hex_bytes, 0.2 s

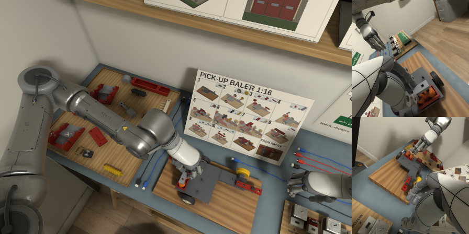R 384 703 155, -1 100 0, -91 -1 41, 40, tips 14 23 134, 25 79 135, 6 79 135, -11 79 131. L 18 720 241, 0 100 -5, -90 2 44, 13, tips 16 -35 134, 26 -65 135, 7 -65 135, -11 -46 60. Base. Camera 852, -2 84 54, 100 2 0

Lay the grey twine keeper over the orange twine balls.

8008008008008008009DE8008008008008008008008008008008008008128068128008037D6FF8800800800800800800800800800800800800800800800
